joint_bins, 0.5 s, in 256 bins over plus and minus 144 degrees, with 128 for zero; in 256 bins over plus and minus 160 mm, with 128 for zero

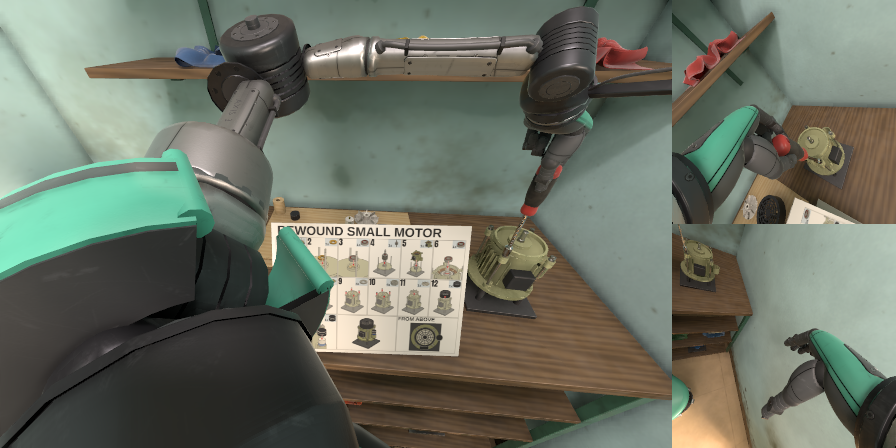R joints 113 105 -59 127 -72 100 -161, 258 -376 481, 0 0 -100, 99 14 0, 96, tips 15 -12 123, 21 106 124, 4 106 125, -13 107 122, -28 104 102. L joints 125 53 -110 108 71 -66 69, 542 182 389, 17 -6 -98, -98 -12 -17, 14, tips 16 -27 124, 16 -67 125, 7 -45 63, -10 -43 56, -22 -42 51. Torso joints 416. Base. Head 57 39. Camera 49 72 586, 42 65 -63, 84 -55 0

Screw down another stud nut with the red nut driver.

128 128 128 128 128 128 128 255 128 128 128 128 128 128 128 128 128 128 128 128 128 128 128 119 130 137 115 161 134 60 0 128 128 128 128 128 128 128 128 128 128 128 128 128 128 128 128 128 128 128 128 128
